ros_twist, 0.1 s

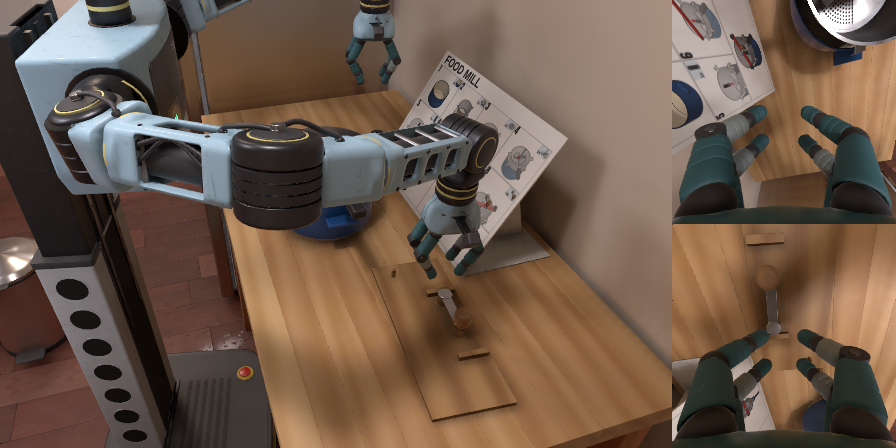R 547 -228 102, -2 1 -100, -100 -8 2, 29, tips 19 -23 131, 19 22 131, -19 22 131, -19 -22 130. L 493 231 236, 0 0 -100, -100 4 0, 34, tips 18 25 131, 19 -26 131, -19 -25 131, -19 25 131. Base. Camera 319 -849 680, 7 79 -61, 100 -9 0

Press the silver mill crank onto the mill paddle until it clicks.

right_twist: {linear: {x: 0.020, y: -0.019, z: -0.045}, angular: {x: 0.00, y: 0.00, z: 0.00}}
right_gripper: {position: 0.032}
right_thumb: {thumb_x: 0.000, thumb_y: 0.000, thumb_z: 0.000}
right_index: {index_x: 0.000, index_y: 0.000, index_z: 0.000}
right_middle: {middle_x: 0.000, middle_y: 0.000, middle_z: 0.000}
right_ring: {ring_x: 0.000, ring_y: 0.000, ring_z: 0.000}
left_twist: {linear: {x: 0.000, y: 0.000, z: 0.000}, angular: {x: 0.00, y: 0.00, z: 0.00}}
left_gripper: {position: 0.034}
left_thumb: {thumb_x: 0.000, thumb_y: 0.000, thumb_z: 0.000}
left_index: {index_x: 0.000, index_y: 0.000, index_z: 0.000}
left_middle: {middle_x: 0.000, middle_y: 0.000, middle_z: 0.000}
left_ring: {ring_x: 0.000, ring_y: 0.000, ring_z: 0.000}
cmd_vel: {linear: {x: 0.000, y: 0.000}, angular: {z: 0.00}}
